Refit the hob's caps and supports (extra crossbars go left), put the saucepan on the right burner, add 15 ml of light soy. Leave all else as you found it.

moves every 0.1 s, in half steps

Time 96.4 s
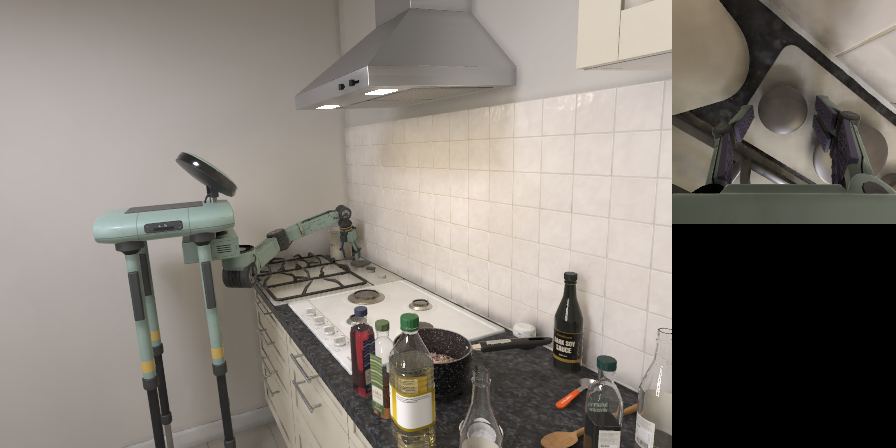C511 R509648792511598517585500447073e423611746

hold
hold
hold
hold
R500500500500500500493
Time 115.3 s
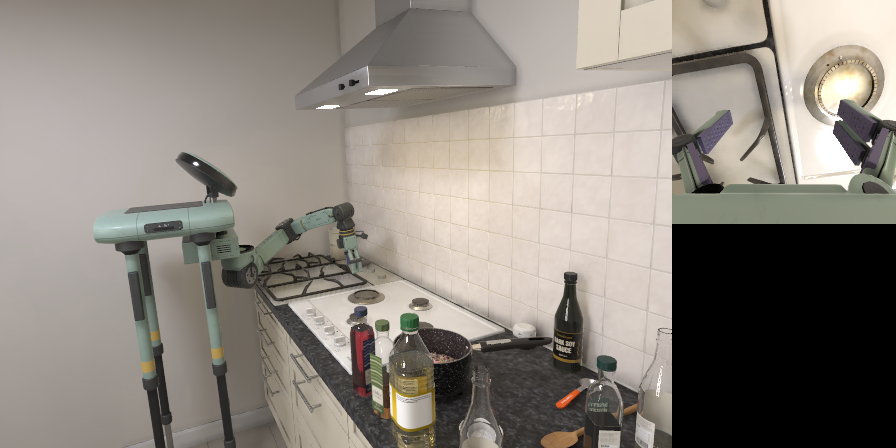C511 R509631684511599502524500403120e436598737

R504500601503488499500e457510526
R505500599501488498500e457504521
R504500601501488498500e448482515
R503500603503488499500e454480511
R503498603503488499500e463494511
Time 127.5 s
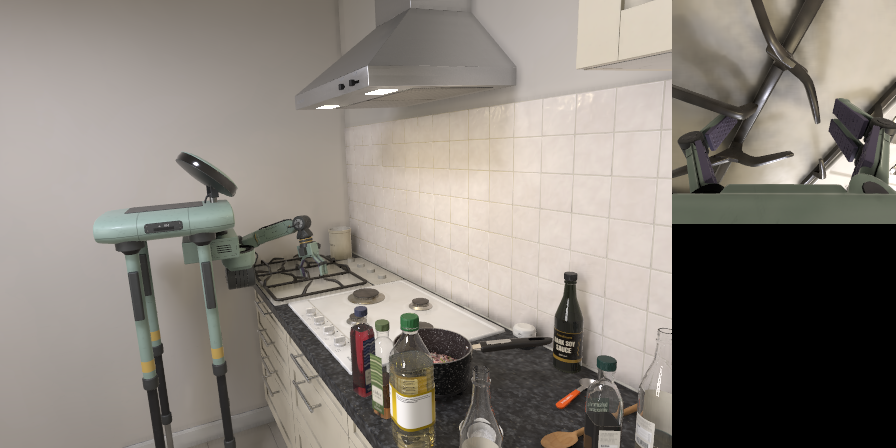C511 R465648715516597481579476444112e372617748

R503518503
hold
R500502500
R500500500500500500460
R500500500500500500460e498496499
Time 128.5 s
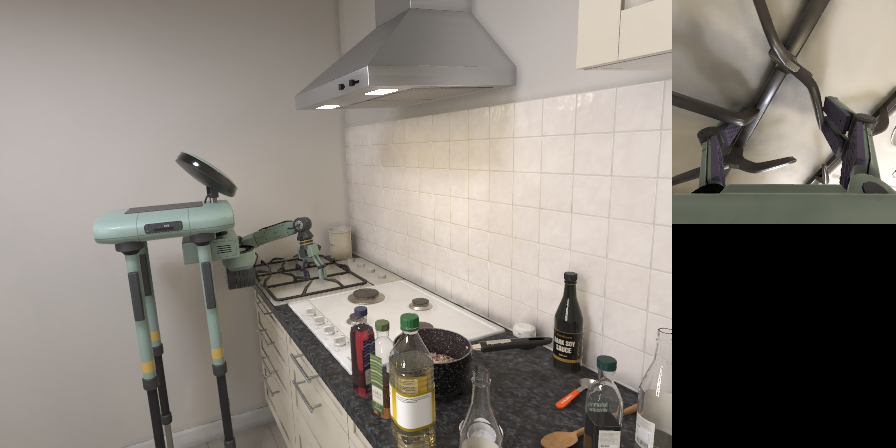C511 R465649716515597482579477444094e372618748

R503502499500500500490
R503502499500500500490
hold
hold
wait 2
R512480503
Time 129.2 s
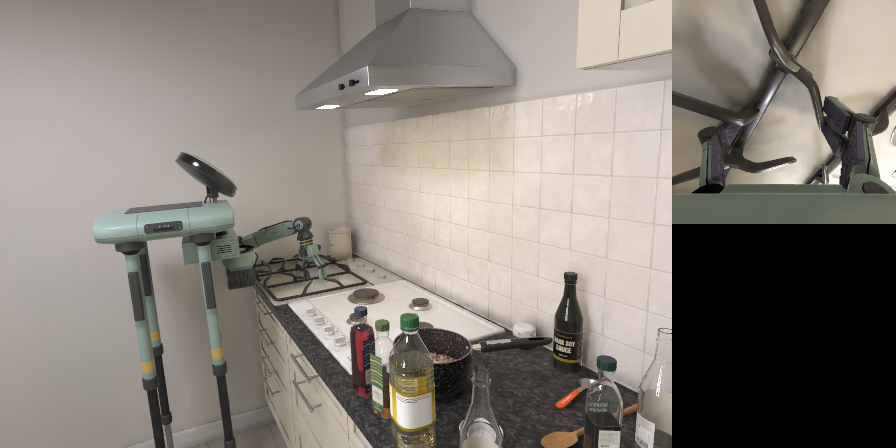C511 R465649716515597482579477444093e372618748

R526456506
R537440504
R545436501e548464505
R565450494e563466504
R584466485e579468502
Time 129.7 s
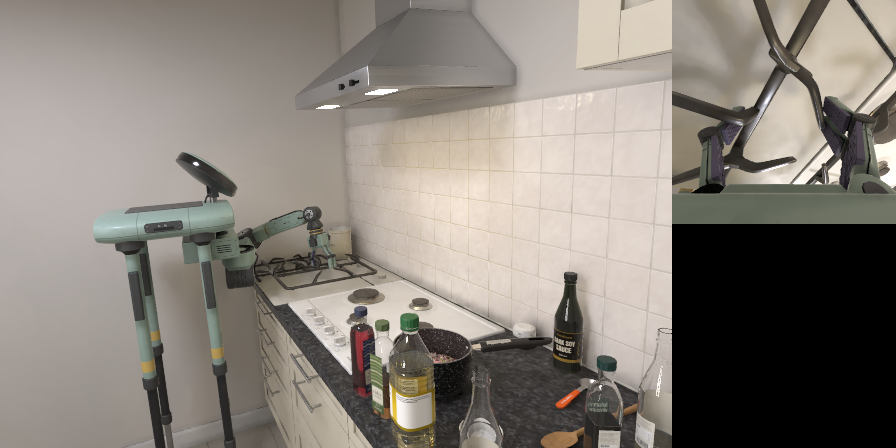C511 R479637716515597483580478444093e385609750

R593480469e590472498
R590482455e589478493
R580482438497500497500e584482489
R568486424e580482485
R557488413e575482481
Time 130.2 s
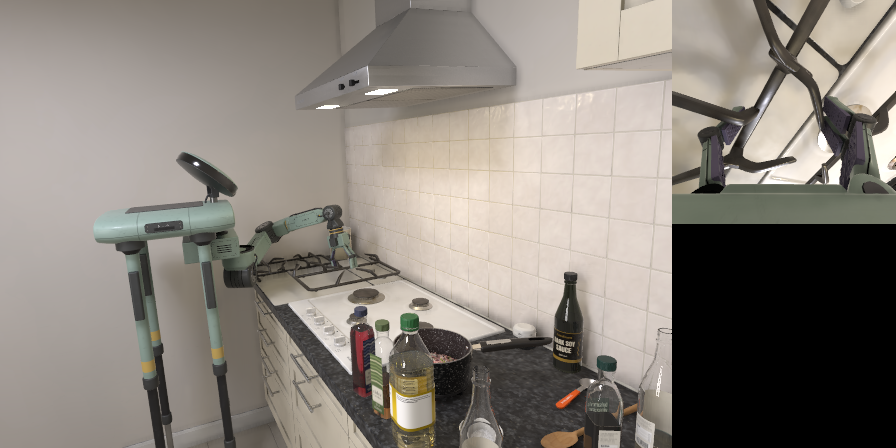C511 R501636701515597483580478445093e411602747

R551488408e572484478
R546488404e572484473
R542490403e571484469
R540490404e568484465
R540488402e571486460
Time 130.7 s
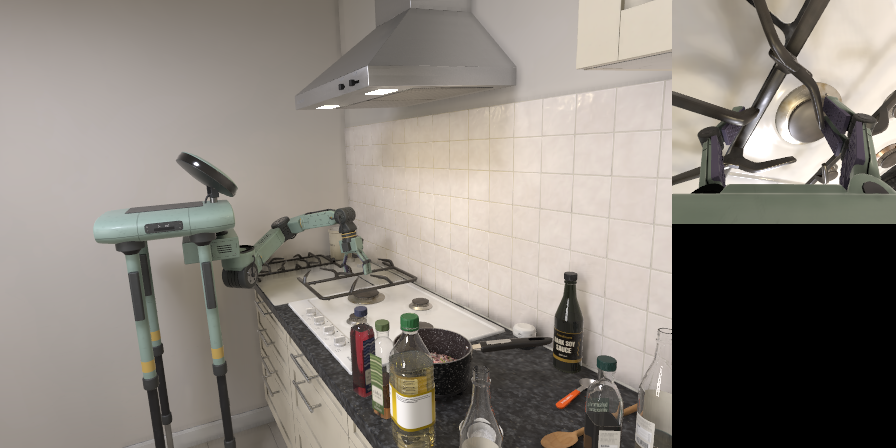C511 R514635675515597484580478444093e432596738

R540488404e570486455
R542490403e570488451
R540490404e569496448
R539490406e574520446
R539490406e572520441
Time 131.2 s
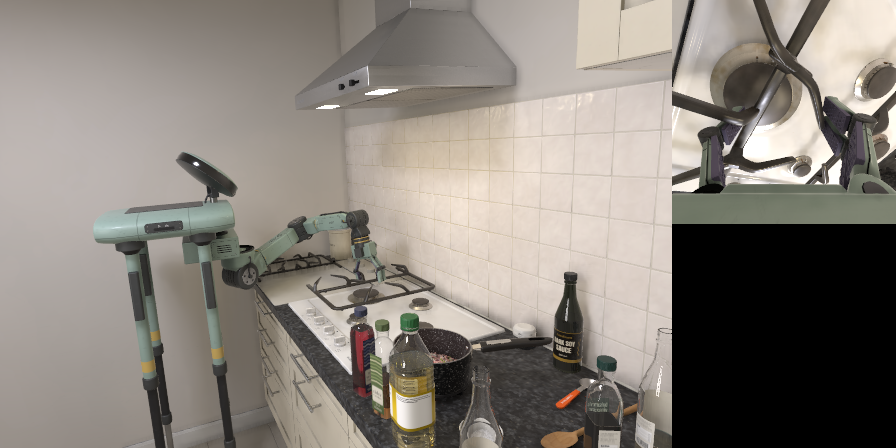C511 R526635648515597484580478444093e453594724

R540490402e567508432
R540490402e558498429
R540488404e553496424
R542488403e548498420
R541488405e542500418
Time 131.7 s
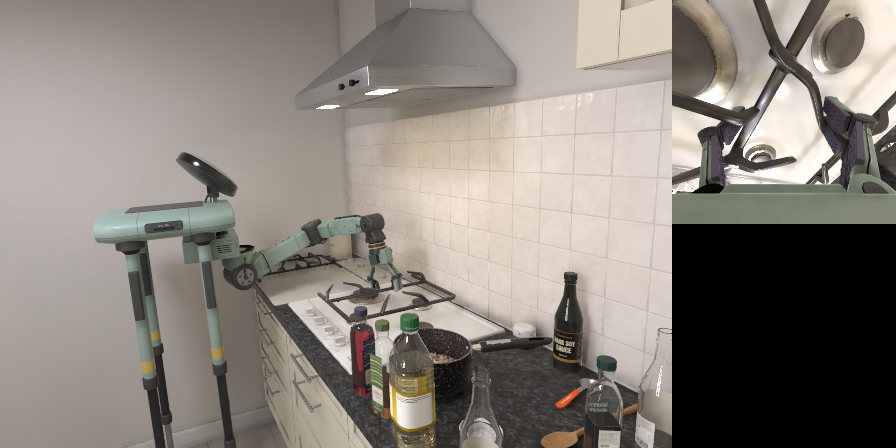C511 R538636621514598484580479444093e470594701

R539488406e538500414
R539488406e533502410
R541488405e529504404
R540488408e523506401
R537486416e515506405
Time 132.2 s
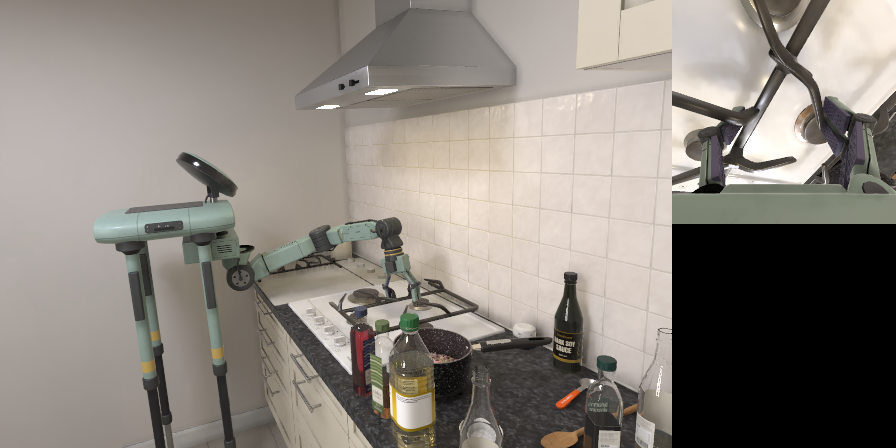C511 R549636596514598483580479444093e480596673

R532488429e508506417
R524488447e503504434
R515488463e502504453
R509488482e497498481
R502486494496500498500e497494497
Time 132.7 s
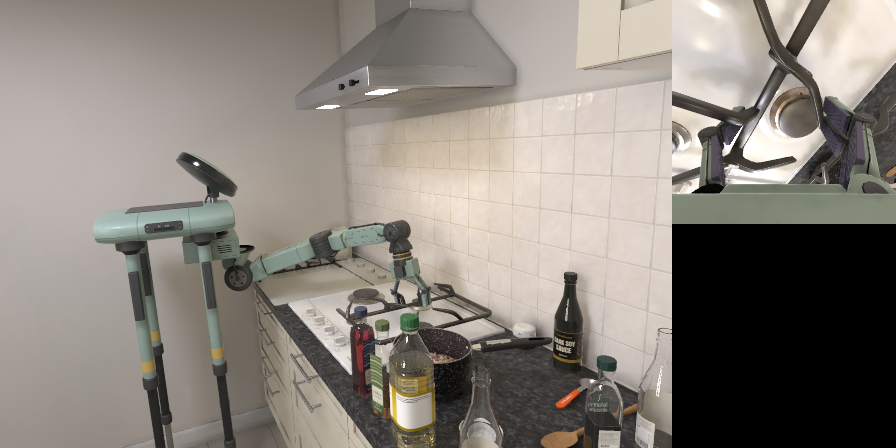C511 R554636584515597483580478444093e481597655

Re500500504
hold
R499490502494500500500
hold
R497488503
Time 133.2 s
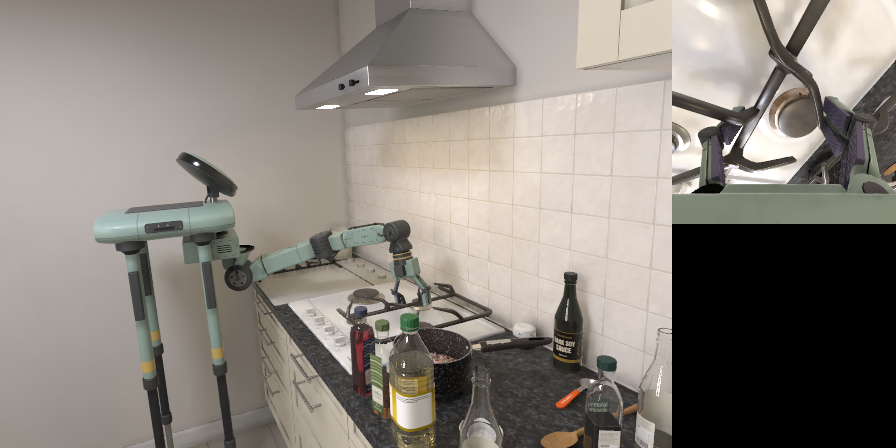C511 R555636585516597482580477444093e481598656

hold
hold
R498488499496500500500
hold
R497502501496498500500e502498505
R499524502494494500500e506508518
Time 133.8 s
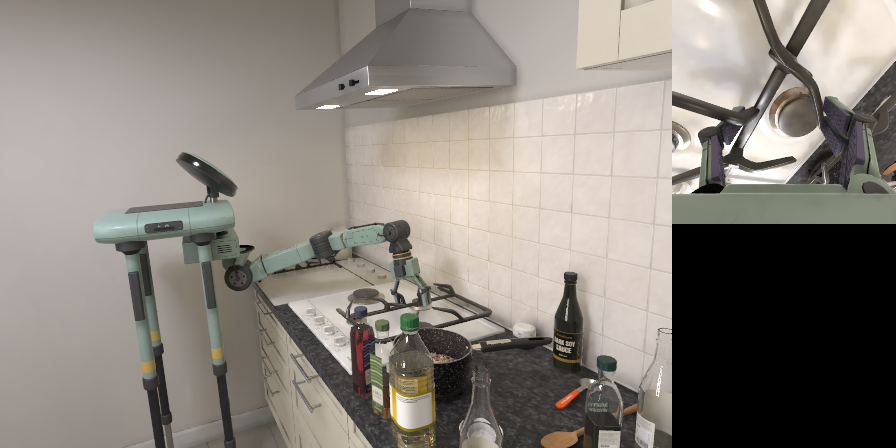C511 R554636584515597482580477445093e481598656

R499538502494494500500e508516523
R497536501495498502500e510520517
R497524501495500502500e508514512
R497518501
R497512501
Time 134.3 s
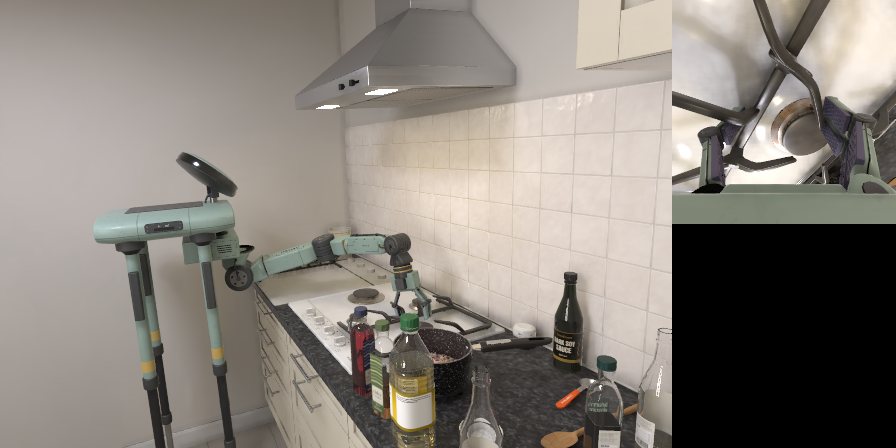C511 R555648585516597481582477448093e482603660

R497506501
R496502500
R498508499
R498510499
hold
